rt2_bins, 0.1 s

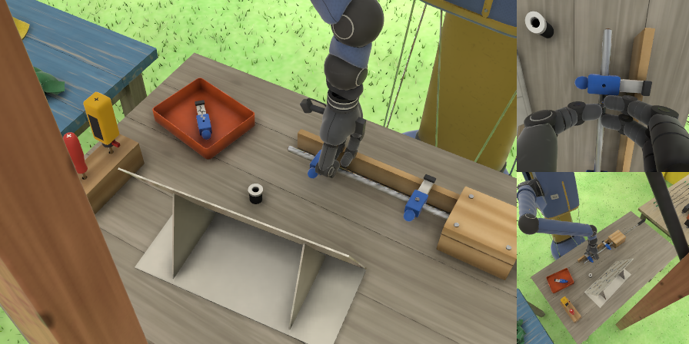R 708 9 68, 0 0 -100, -99 -15 0, 0, tips 0 -13 158, 15 10 160, -15 8 159. Camera 1431 461 1043, -47 -44 -76, -65 76 -4

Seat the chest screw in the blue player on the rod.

0 128 128 129 128 128 128 255 128 128 128 128 128 128 128 128 128
